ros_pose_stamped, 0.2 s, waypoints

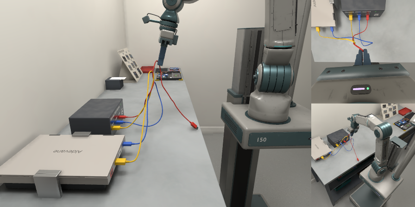R 17 -429 286, 1 -23 -97, -100 -3 0, 3. Base. Camera 841 -433 398, -94 -2 -33, -1 100 -3
pose: {position: {x: 0.0167, y: -0.4291, z: 0.2855}, orientation: {x: 0.714, y: -0.690, z: 0.086, w: 0.080}}
gripper: {position: 0.0027}
base: {forward: 0.0000, left: 0.0000, turn_left: 0.000}

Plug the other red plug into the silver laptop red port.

pose: {position: {x: -0.0047, y: -0.4396, z: 0.2874}, orientation: {x: 0.754, y: -0.646, z: 0.093, w: 0.076}}
gripper: {position: 0.0000}
